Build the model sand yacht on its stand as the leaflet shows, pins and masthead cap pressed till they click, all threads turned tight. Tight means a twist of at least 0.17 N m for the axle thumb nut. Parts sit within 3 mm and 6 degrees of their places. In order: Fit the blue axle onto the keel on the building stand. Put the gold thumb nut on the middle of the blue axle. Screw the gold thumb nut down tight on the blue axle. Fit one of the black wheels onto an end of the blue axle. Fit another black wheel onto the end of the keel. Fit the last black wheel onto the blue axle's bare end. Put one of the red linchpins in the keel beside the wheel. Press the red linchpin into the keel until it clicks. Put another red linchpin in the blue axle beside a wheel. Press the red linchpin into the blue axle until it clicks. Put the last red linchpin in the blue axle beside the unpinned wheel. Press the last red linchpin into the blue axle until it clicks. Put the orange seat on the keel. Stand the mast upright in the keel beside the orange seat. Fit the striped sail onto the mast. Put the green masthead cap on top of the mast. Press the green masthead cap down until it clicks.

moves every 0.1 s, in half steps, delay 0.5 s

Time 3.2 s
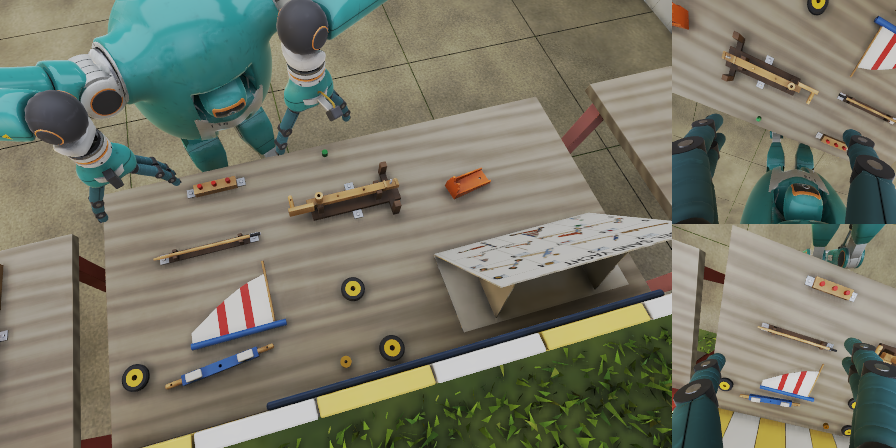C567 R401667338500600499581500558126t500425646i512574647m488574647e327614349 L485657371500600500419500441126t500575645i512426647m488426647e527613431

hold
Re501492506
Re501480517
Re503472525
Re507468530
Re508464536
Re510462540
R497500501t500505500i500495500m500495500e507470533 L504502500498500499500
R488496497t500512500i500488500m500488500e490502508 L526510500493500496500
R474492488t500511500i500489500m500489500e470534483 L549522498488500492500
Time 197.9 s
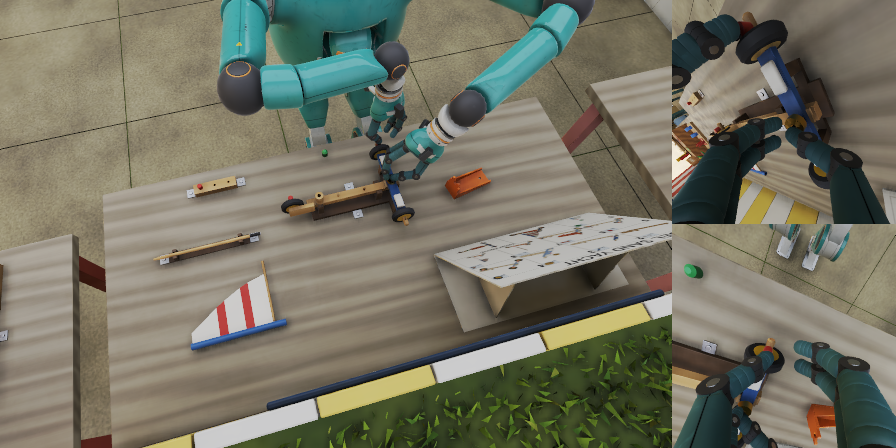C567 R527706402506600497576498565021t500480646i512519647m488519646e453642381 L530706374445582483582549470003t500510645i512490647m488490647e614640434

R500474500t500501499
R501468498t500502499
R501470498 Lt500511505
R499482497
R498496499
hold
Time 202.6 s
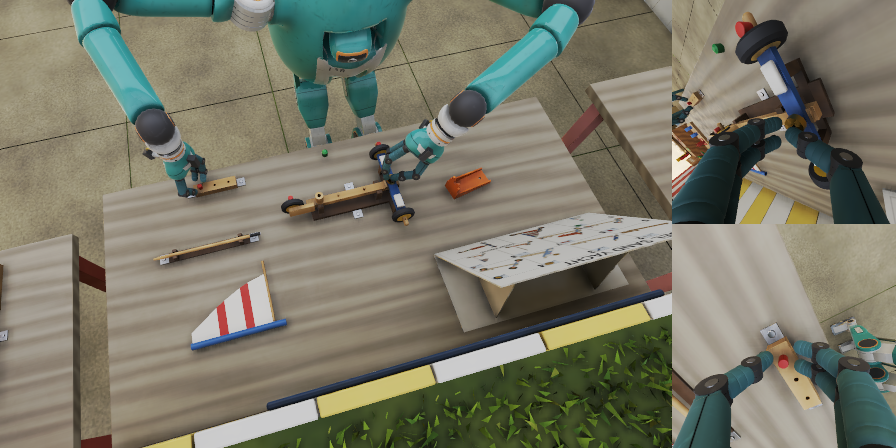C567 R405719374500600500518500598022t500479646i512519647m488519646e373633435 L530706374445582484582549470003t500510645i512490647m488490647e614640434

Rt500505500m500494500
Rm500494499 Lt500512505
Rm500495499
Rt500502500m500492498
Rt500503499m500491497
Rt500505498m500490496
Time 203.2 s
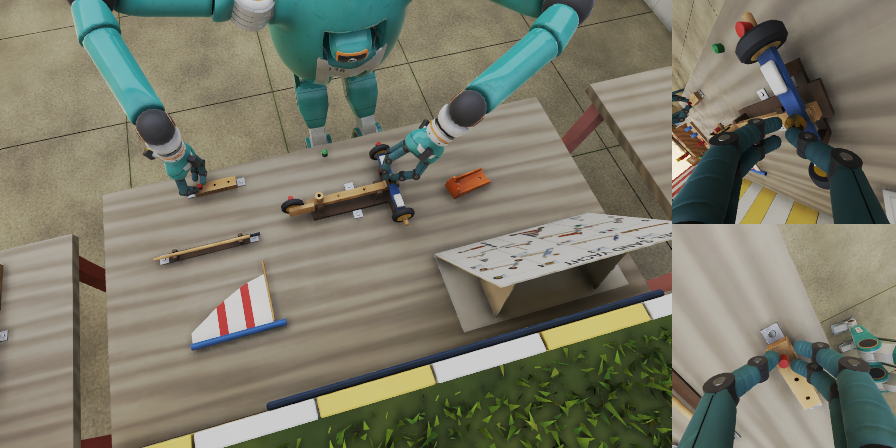C567 R405719374500600500518500598011t500488646i512519647m488513648e373633435 L530706374445582484582549470003t500510645i512490647m488490647e614640434

Rt500506497m500490496
Rt500507497
Rt500508496
R500498500 Lt500512504
R500486500
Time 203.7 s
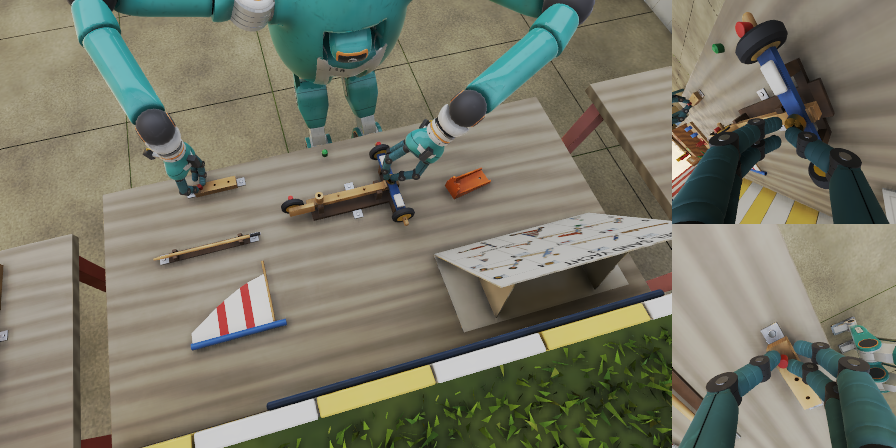C567 R405719374500600500518500598009t500488646i512519647m488509647e373633435 L530706374445582484582549470003t500510645i512490647m488490647e614640434

R502472497
R509466489
R519468481
R526476474502500501500
R527486472
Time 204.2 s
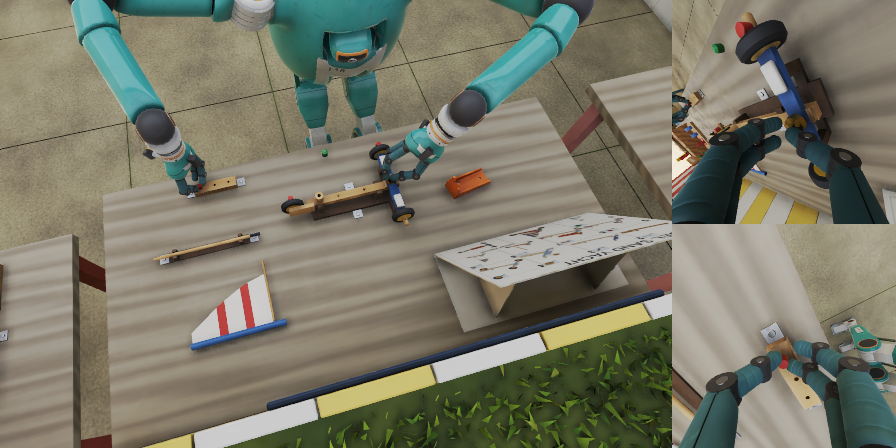C567 R405718374500600500518500598008t500489645i512519647m488510648e373633436 L530706374445582484582549470003t500510645i512490647m488490647e614640434

R518494483
hold
hold
hold
R504488498500498500500
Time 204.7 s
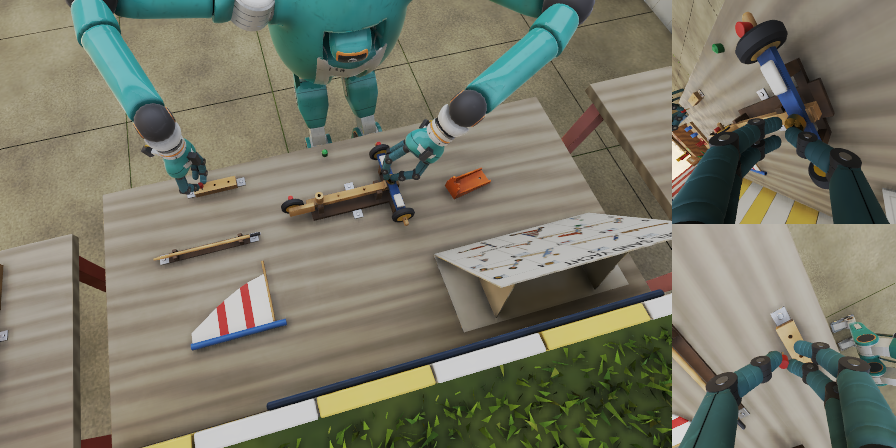C567 R410711369500600500518500598008t500489645i512519647m488510648e375634431 L530706374445582484582549470003t500510645i512490647m488490647e614640434

R512474496500492500500 Lt500513504
R533468493500480500500
R557466489502466501500
R575460487502456501500
R585456483501450503500
R593458481501444503500
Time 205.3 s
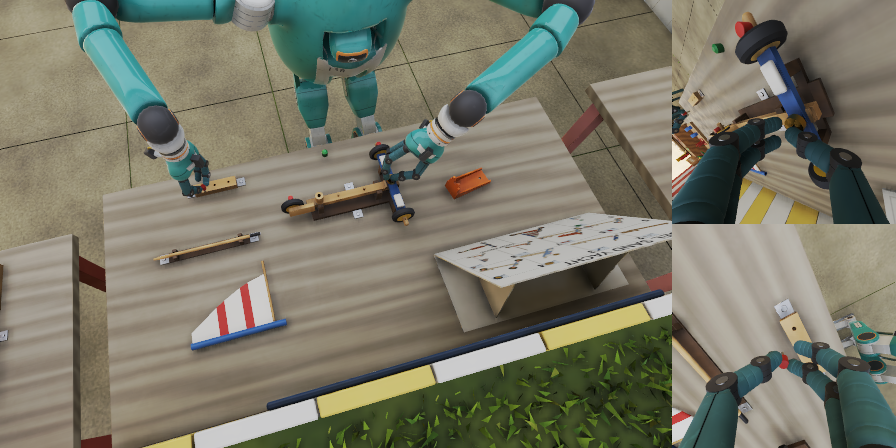C567 R411708368500600500517500599008t500489645i512519647m488510648e375634431 L530706374445582484582549470003t500510645i512490647m488490647e614640434

R597464482502442501500e549504427
R600472481502444501500
R603482481502444501500
R603490481502444501500 Lt500512505
R606490480502444501500
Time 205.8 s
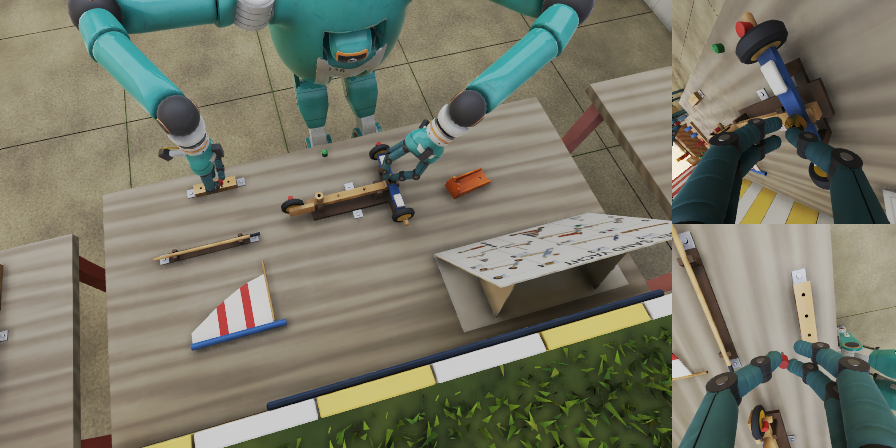C567 R429698365498600500480499598008t500489645i512519647m488510648e381637417 L530706374445582484582549470003t500510645i512490647m488490647e614640434

R606492480502444501500
R606492480502444501500e591502444
R604490479502444501500e594498451
R604490479502444501500e599500457
R606492480502444501500
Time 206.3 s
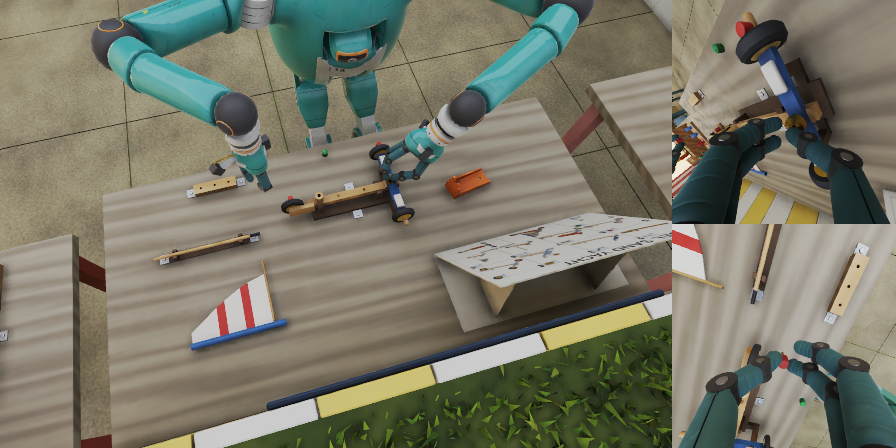C567 R457692360497600501433497574008t500489645i512519647m488510648e399639397 L530706374445582484582549470003t500510645i512490647m488490647e614640434

R606492480502444501500
R604492479502446501500 Lt500512504
R606494480504444500500
R606502480504442500500
R604512479502444501500
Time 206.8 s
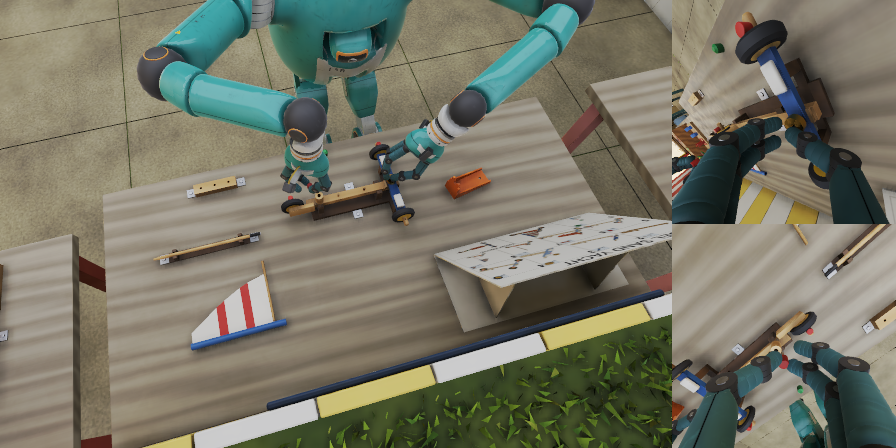C567 R486689354494600502405494530008t500490645i512519647m488510648e425640384 L530706374445582484582549470003t500510645i512490647m488490647e614640434

R601522480502444501500
R598530480504444500500
R591536480503448499500
R577538483500458500500
R547542490500474500500
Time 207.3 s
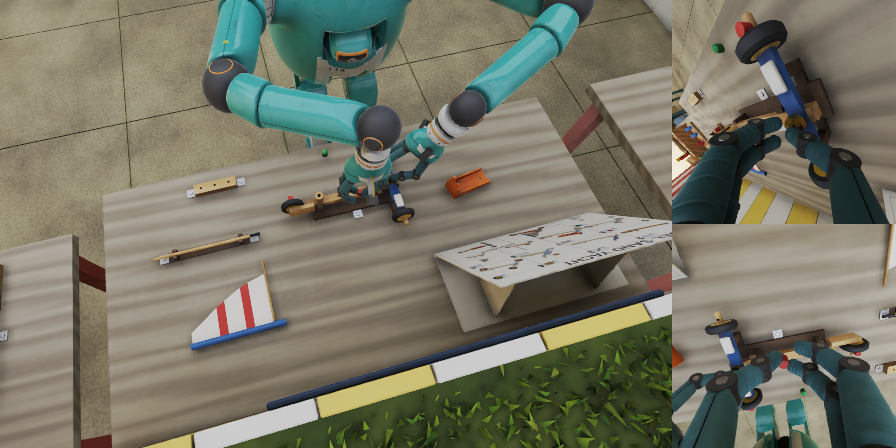C567 R514689349492600502403493478008t500490645i512519647m488510648e457641382 L530706374445582484582549470003t500510645i512490647m488490647e614640434

R519542493500488500500
R502530494
hold
Lt500513504
R501500498
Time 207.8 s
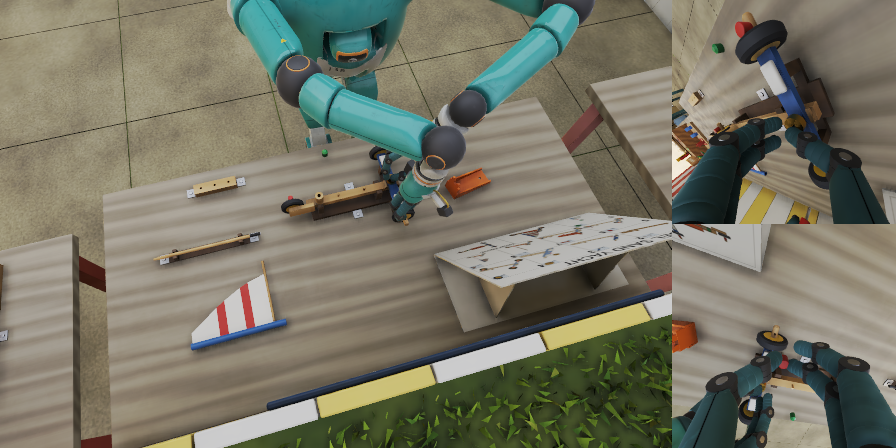C567 R538697345491600502422494438008t500490645i512519647m488510648e486646390 L530706374445582484582549470003t500510645i512490647m488490647e614640434

hold
hold
hold
hold
R500504500
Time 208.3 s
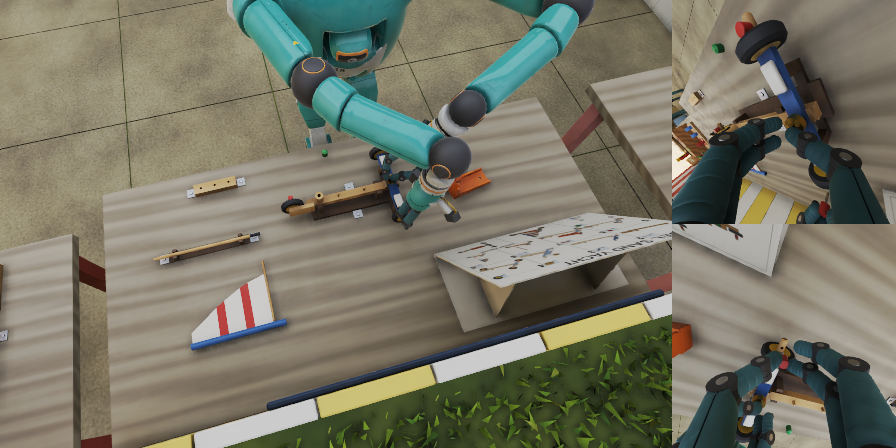C567 R538702344491600502424494436008t500490645i512519647m488510648e486648390 L530706374445582484582549470003t500510645i512490647m488490647e614640434

R500508500
R498512499
R498512499
R498512499
R498510499
R497510501
R499512502
R500512500 Lt500512505
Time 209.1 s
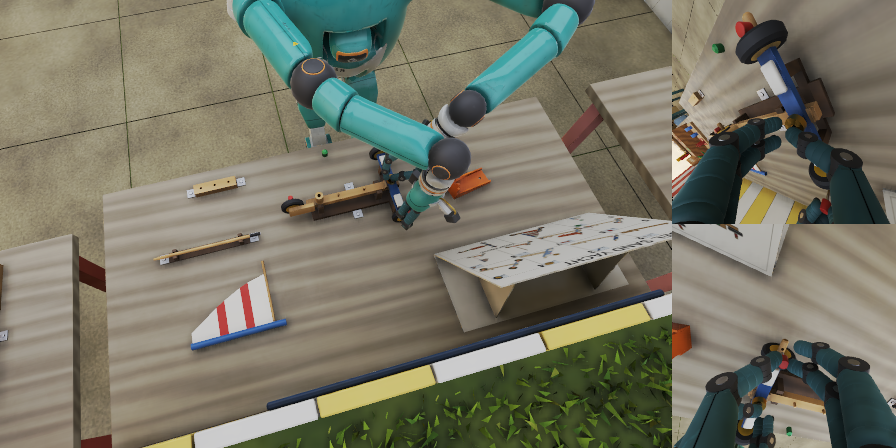C567 R538704344491600501424494436008t500490645i512519647m488510648e485649390 L530706374445582484582549470003t500510645i512490647m488490647e614640434

R500512500
R498510499
R501500498
R501500498t500499501m500497498
Rt500498502m500495497
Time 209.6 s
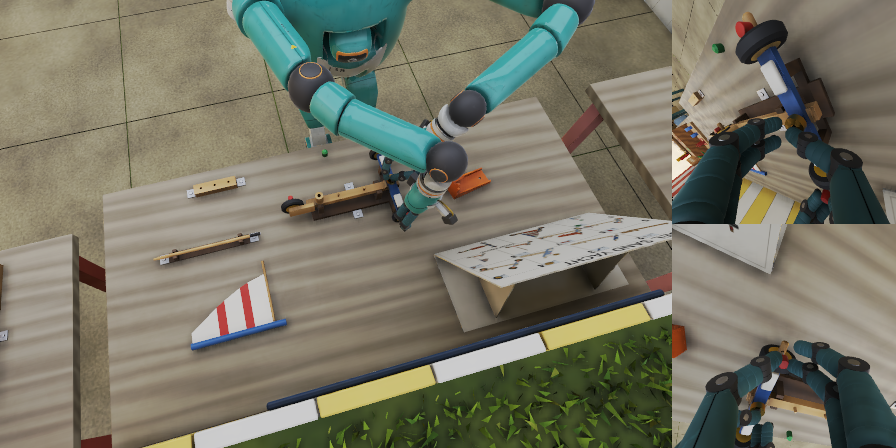C567 R538707345491600501424494436008t500490645i512519647m488510648e484651389 L530706374445582484582549470003t500510645i512490647m488490647e614640434

Rt500498503m500493497
Rm500491496
Rt500504500m500491497
Rt500506498
Rt500503498m500498499 Lt500513504
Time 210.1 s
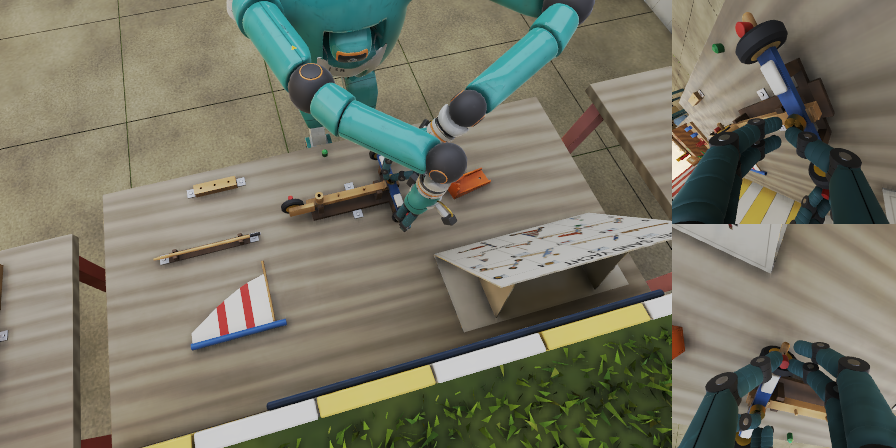C567 R538707345491600501424494436009t500489645i512519647m488511647e484651389 L530706374445582484582549470003t500510645i512490647m488490647e614640434

Rt500499500m500501500
Rt500497500i500502500m500502500
Rt500496500i500504500m500503500
Rt500496500i500505500m500504500
Rt500493499i500506500m500508500
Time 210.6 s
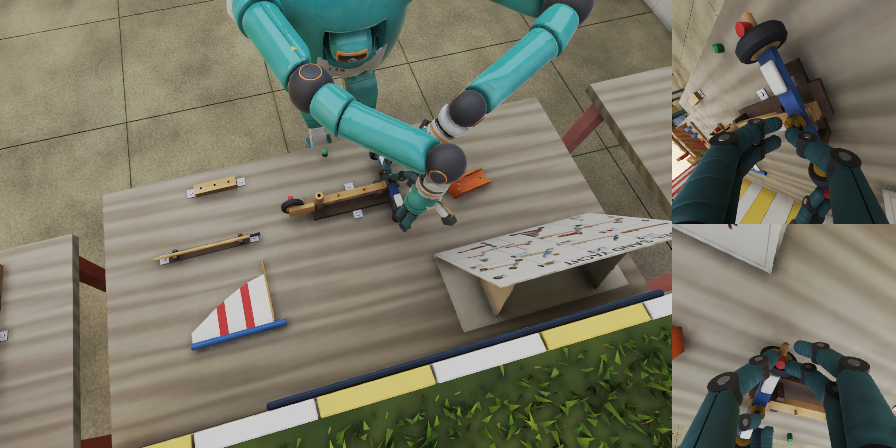C567 R538707345491600501424494436010t500486648i512519647m488507646e484651389 L530706374445582484582549470003t500510645i512490647m488490647e614640434

Rt500496498i500502500m500507500
Rt500499498i500498500
Rt500502499i500495500m500503500
Ri500495500
hold
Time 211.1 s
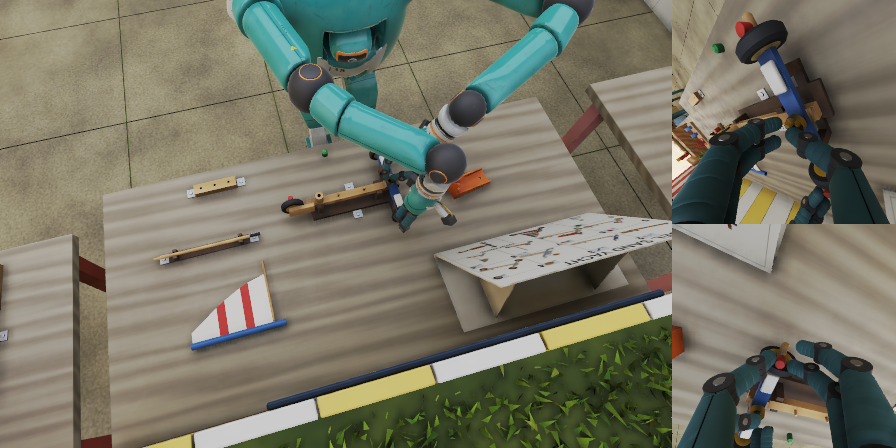C567 R538707345491600501424494436019t500481648i512523647m488512646e484651389 L530706374445582484582549470003t500510645i512490647m488490647e614640434

R499500497i500498500
R499490497
R499476497
R487474494
R472484489
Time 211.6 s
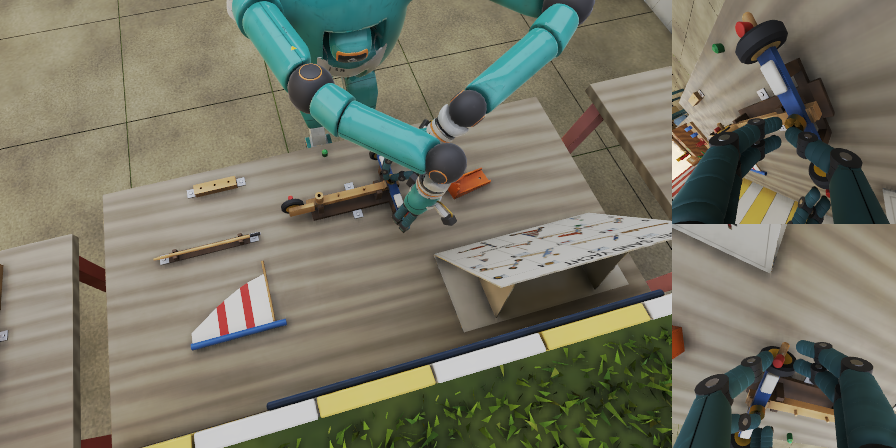C567 R538707345491600501424494436022t500480646i512520647m488518646e484651389 L530706374445582484582549470003t500510645i512490647m488490647e614640434

R472494489
hold
R498502499
hold
hold
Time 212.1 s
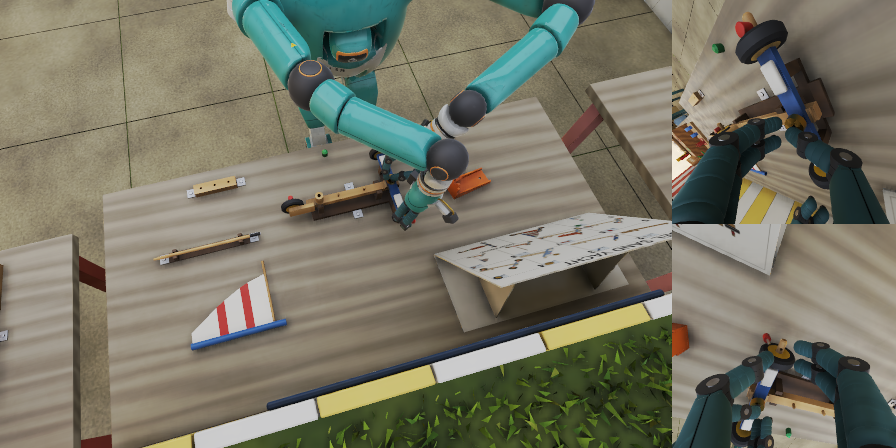C567 R536703344491600501424494436021t500480646i512519647m488518646e481648388 L530706374445582483582549470003t500510645i512490647m488490647e614640434

hold
hold
Rt500495502i500505502m500506502
Rt500480505i500521505m500522505
Rt500463504i500540503m500536504
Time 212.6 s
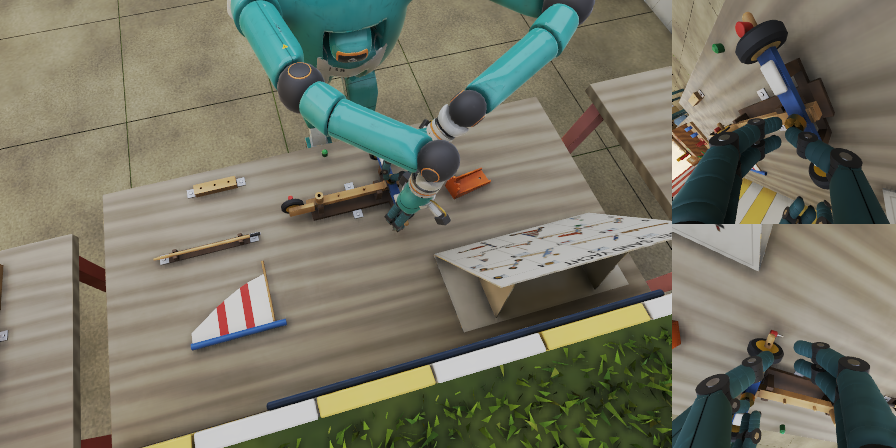C567 R533702343491600501424494436021t500480646i512519647m488518646e480648387 L530706374445582484582549470003t500510645i512490647m488490647e614640434

Rt500456498i500545498m500546498
Rt500465495i500533495m500535495
Rt500480495i500519495m500521495
Rt500491497
Ri500504499
hold
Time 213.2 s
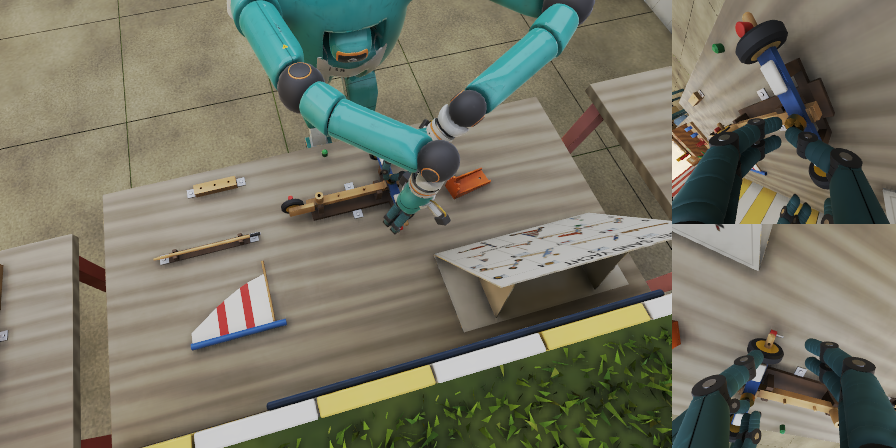C567 R533702343491600501424494436076t500453651i512547652m488546652e480648387 L530706374445582484582549470003t500510645i512490647m488490647e614640434

R492496497500502500500t500511500i500491500m500492500
R480488494500506500500t500513500i500488500m500488500
R472488492500516500500t500511500i500489500m500489500
R474496493500530500500t500507499i500489499m500489499
R479506496500538500500t500506500i500489500m500489500
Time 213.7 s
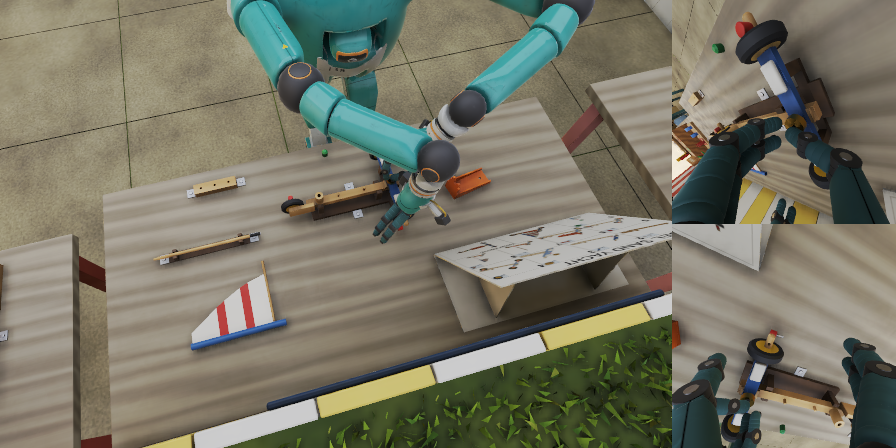C567 R533702343491600501424494436126t500426646i512574646m488574647e480648387 L530706374445582484582549470003t500510645i512490647m488490647e614640434

R483510496500540500500t500505500i500488500m500489500
R486510496498540499500t500506500i500488499m500488500
R486510496498540499500t500507500i500488495m500488496
R485510497500538500500t500508500i500488489m500488491
R485510497500538500500t500508500i500487486m500487485
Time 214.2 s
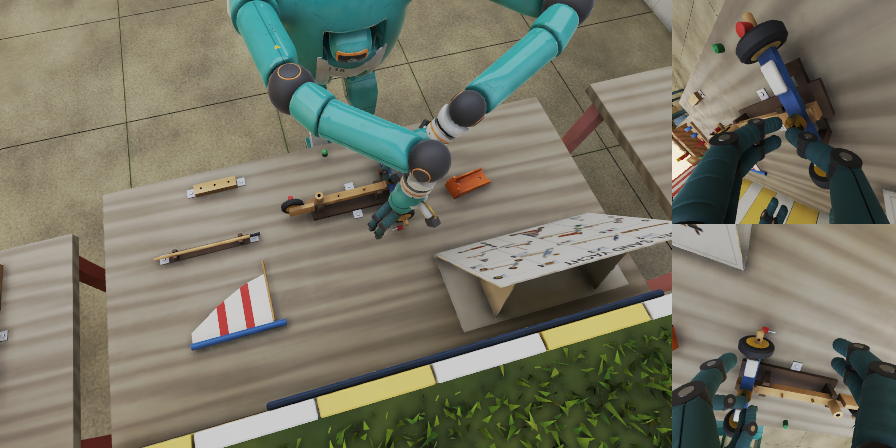C567 R528701342491600503414494449100t500441646i512557647m488557647e473647385 L530706374445582484582549470003t500510645i512490647m488490647e614640434

R485510497498538499500t500509496i500489489m500489488 Lt500512505
R485510497498538499500t500509492i500490494m500490493
R485510497500538500500t500509489i500491498m500490498
R486512496500538500500t500512487i500488499m500488499
R486512496498540499500t500510491i500495500m500493500
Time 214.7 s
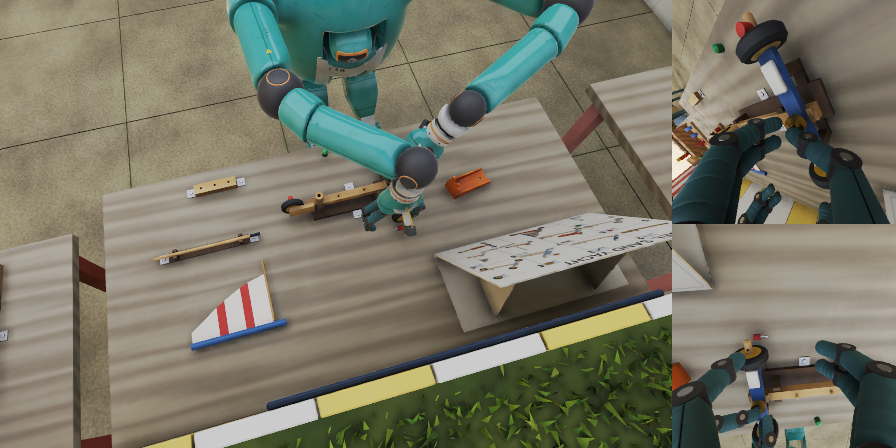C567 R524703341492600505402493483070t500450646i512537639m488538640e469649383 L530706374445582484582549470003t500510645i512490647m488490647e614640434

R483510496498540499500t500508495i500495500m500495500
R487514499499538497500t500506499i500496500m500496500 Lt500513504
R489522498501538498500t500505500
R496530500500532500500t500508500
R503536499500522500500
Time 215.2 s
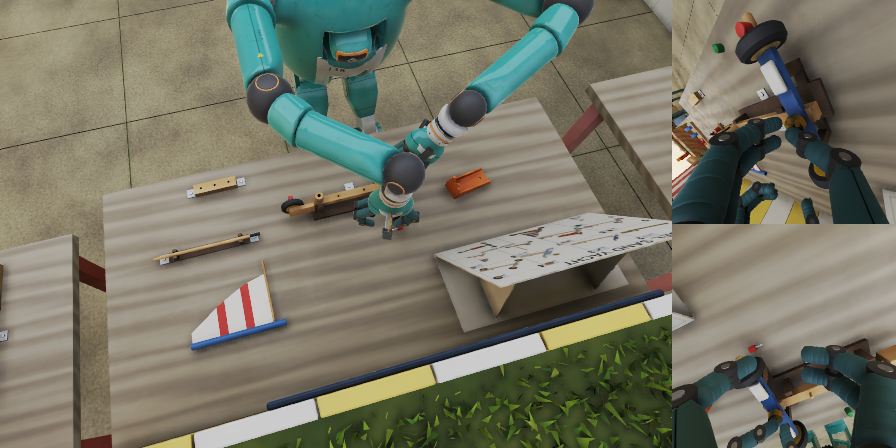C567 R520706341495600506402494519036t500467632i512521630m488521631e463650381 L530706374445582484582549470003t500510645i512490647m488490647e614640434

R507540500500512500500t500505500
R511542502t500499500
R514538504t500501499i500498499m500498499
R512534503500500500500t500503500i500500501m500501500
R509524501t500503499i500499499m500499499
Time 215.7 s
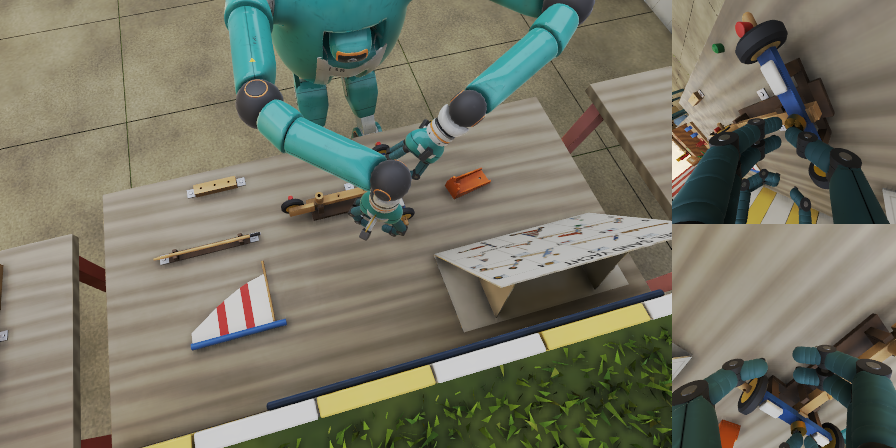C567 R518711341498600506414495550021t500478629i512516630m488516631e459654381 L530706374445582484582549470003t500510645i512490647m488490647e614640434

Rt500502500i500501500m500501500
Ri500501500
hold
hold
R504510500
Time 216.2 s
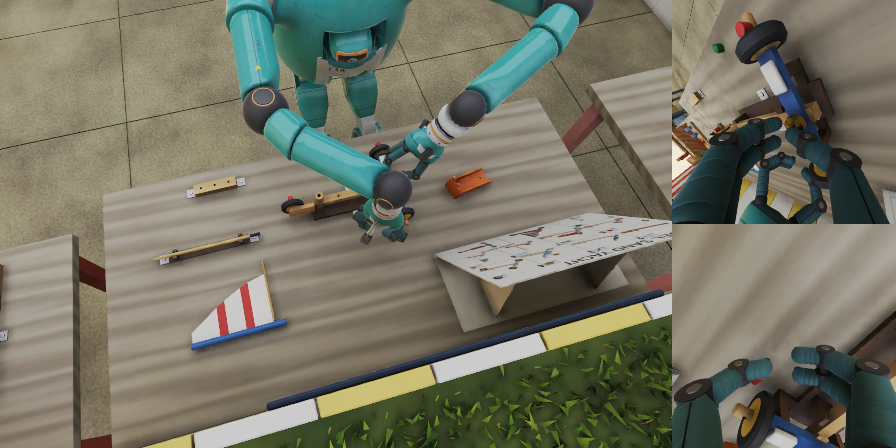C567 R521721341498600506416495554017t500482629i512515630m488516630e462659381 L530706374445582484582549470003t500510645i512490647m488490647e614640434

R509518501500502500500
R511522502
R512522500498502499500
R513520501498502499500
R515514503
R517508504
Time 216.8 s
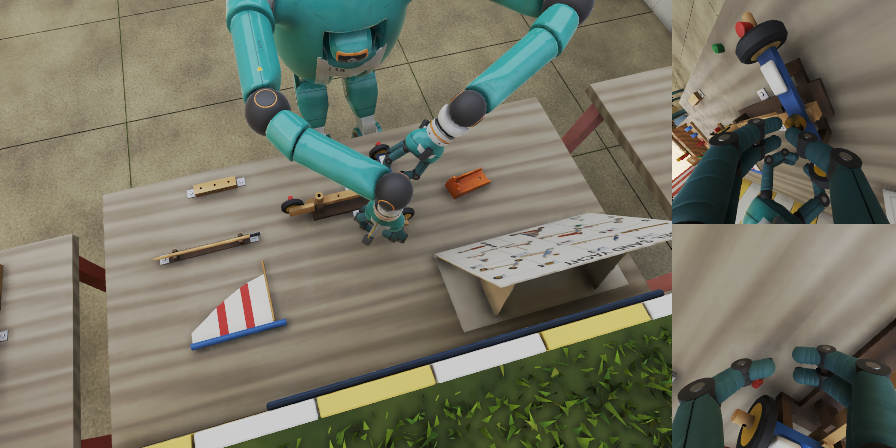C567 R522723342498600506416495554016t500483629i512516630m488516630e463660381 L530706374445582484582549470003t500510645i512490647m488490647e614640434

R518506505
R517502504
R515502503
R514502504
R512502503
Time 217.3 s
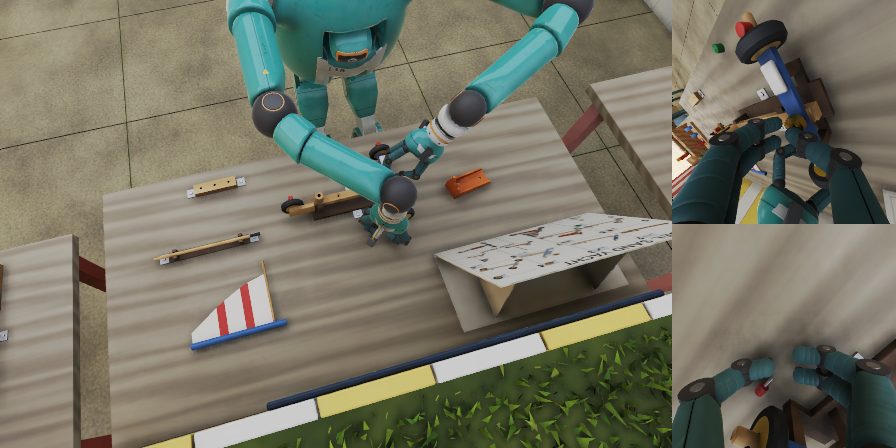C567 R525728342498600505417495555016t500483629i512516630m488516630e466662382 L530706374445582484582549470003t500510645i512490647m488490647e614640434

R507500500
hold
hold
R500502500
R502504501
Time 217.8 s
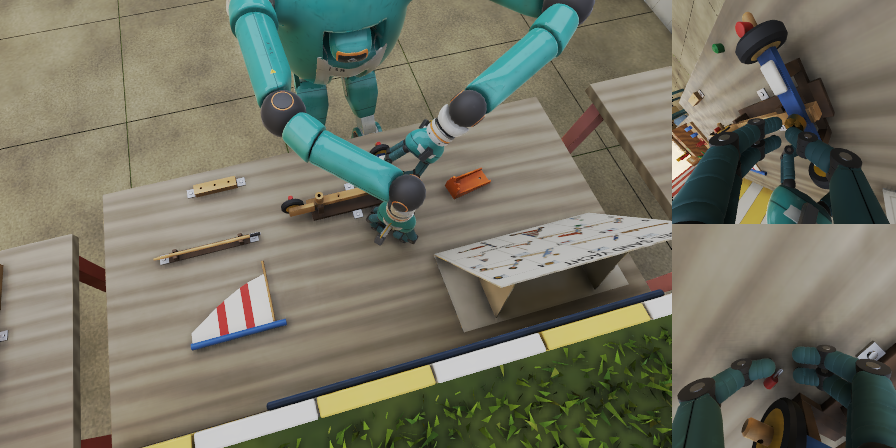C567 R529728344498600505417495555016t500483629i512516630m488516630e470662383 L530706374445582484582549470003t500510645i512490647m488490647e614640434

R503506502500498500500
R506506502502496501500
R504508500
R502508501
R500508500
R500500500t500500501
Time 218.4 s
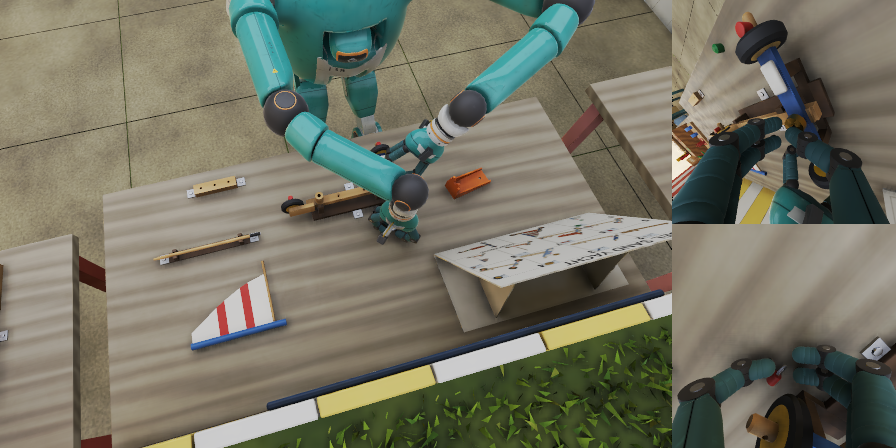C567 R530728344498600505416495555016t500483629i512516630m488516630e471662384 L530706374445582484582549470003t500510645i512490647m488490647e614640434

hold
hold
hold
hold
hold
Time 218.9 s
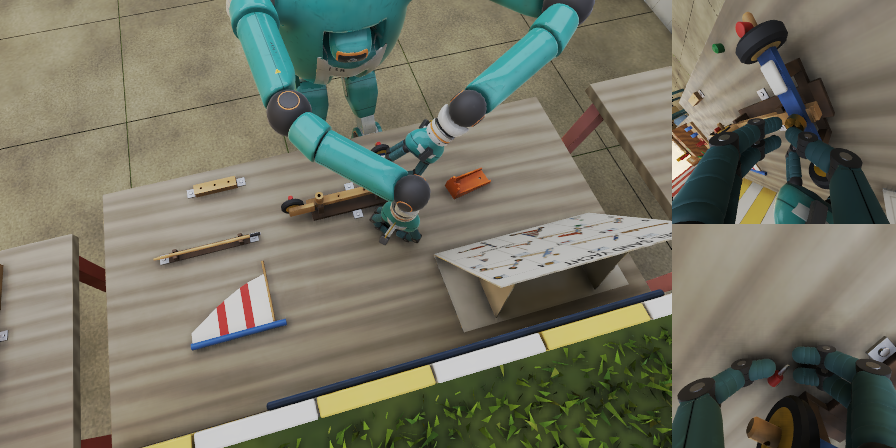C567 R531729344498600506416495554016t500483629i512516630m488516630e472663384 L530706374445582483582549470003t500510645i512490647m488490647e614640434

Rt500505500i500495500m500496500
hold
Rm500496500
Rt500503500i500495500m500496500
Rt500503500i500495500m500496500
Rt500503500i500495500m500496500
Rt500504500i500495500m500495500
Rt500504500
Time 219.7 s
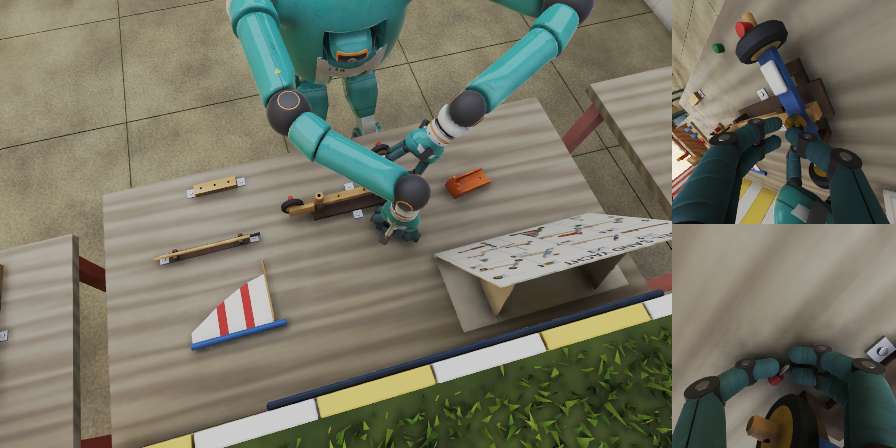C567 R531729344498600506416495554007t500488629i512512630m488512630e472663384 L530706374445582484582549470003t500510645i512490647m488490647e614640434

Rt500502500i500500501m500499500
R500504500t500501499i500499499m500499499
Rt500501498i500498499m500498499
hold
Rt500502499m500497499
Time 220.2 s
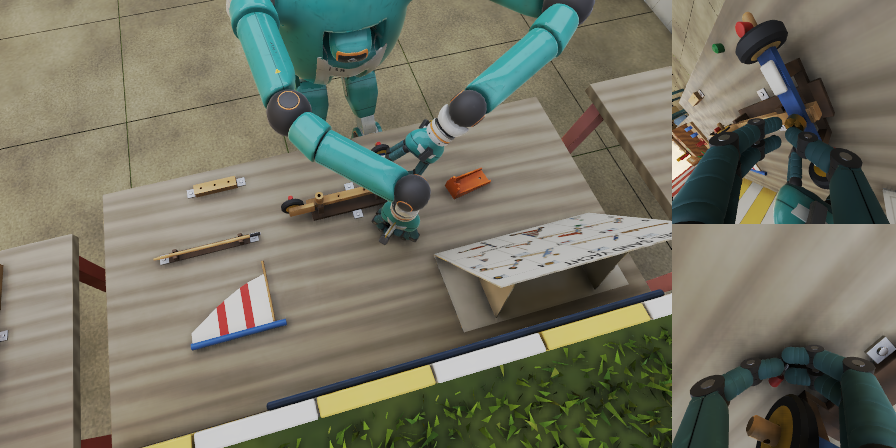C567 R531729344498600506416495554000t500492629i512505630m488507630e472663384 L530706374445582484582549470003t500510645i512490647m488490647e614640434

hold
R499502497
hold
hold
hold
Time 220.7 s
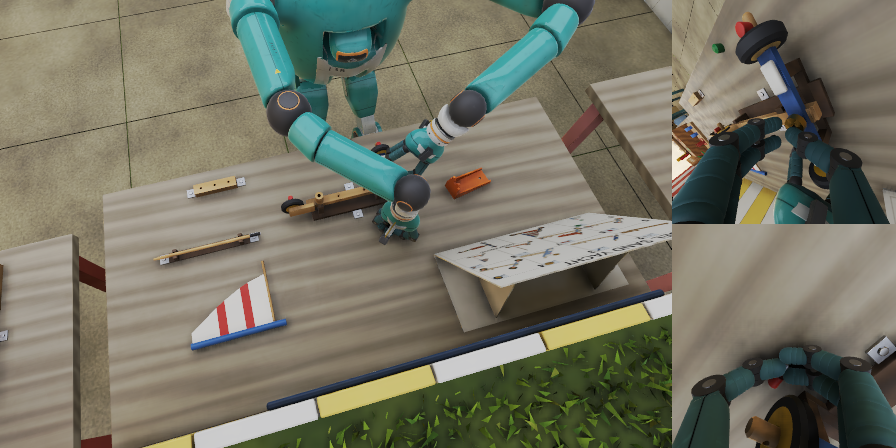C567 R531730345498600506416495554000t500493628i512504630m488506630e472663384 L530706374445582484582549470003t500510645i512490647m488490647e614640434

R495500497
R486498496
R478498493i500498499
R472496492501498498500
R461496487501492498500
